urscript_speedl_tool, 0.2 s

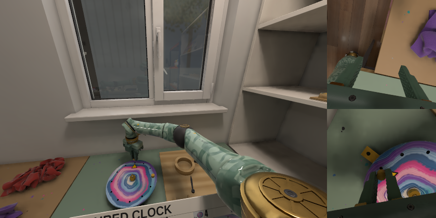R -172 495 506, 0 100 -1, 87 0 -49, 17. L -566 393 -1, 0 100 -1, -17 1 99, 70. Base. Camera 575, 0 35 94, 100 0 0

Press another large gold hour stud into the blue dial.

speedl(in_tool([-0.005, -0.007, 0.002, 0.00, 0.00, 0.00]), a=5) # right
rq_move(235) # right
speedl(in_tool([0.000, 0.000, 0.000, 0.00, 0.00, 0.00]), a=5) # left
rq_move(92) # left
set_base([0.000, 0.000, 0.00])
